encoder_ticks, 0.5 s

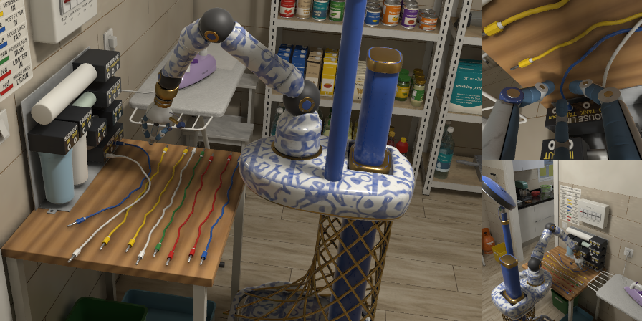R joints -22 45 -40 111 61 24 -99, 559 -105 94, 29 -13 -95, 76 64 14, 24, tips 0 -20 147, 17 10 147, -17 10 147. Torso joints 583. Base. Camera -39 1747 1075, 14 -87 -48, -98 -18 4
1800,2560,1592,3313,2740,2324,924,24,0,-20,147,17,10,147,-17,10,147,583,0,0,2048

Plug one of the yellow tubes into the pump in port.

1794,2624,1498,3246,2678,2498,1181,24,0,-20,147,17,10,147,-18,10,147,583,0,0,2048
